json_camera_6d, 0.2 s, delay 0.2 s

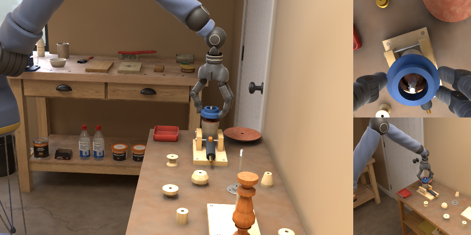R 127 -28 1583, -3 95 33, 92 15 -35, 66, tips 0 -45 176, 15 44 178, -15 44 178. Base. Camera 1504, 4 -95 -32
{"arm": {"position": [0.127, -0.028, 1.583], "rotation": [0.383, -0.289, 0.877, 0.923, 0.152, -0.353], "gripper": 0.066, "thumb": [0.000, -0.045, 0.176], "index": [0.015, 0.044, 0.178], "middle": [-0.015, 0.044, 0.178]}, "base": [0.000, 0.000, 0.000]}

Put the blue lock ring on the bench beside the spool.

{"arm": {"position": [0.107, -0.077, 1.560], "rotation": [0.656, -0.283, 0.700, 0.751, 0.155, -0.641], "gripper": 0.052, "thumb": [0.000, -0.026, 0.172], "index": [0.015, 0.028, 0.175], "middle": [-0.015, 0.028, 0.175]}, "base": [0.000, 0.000, 0.000]}
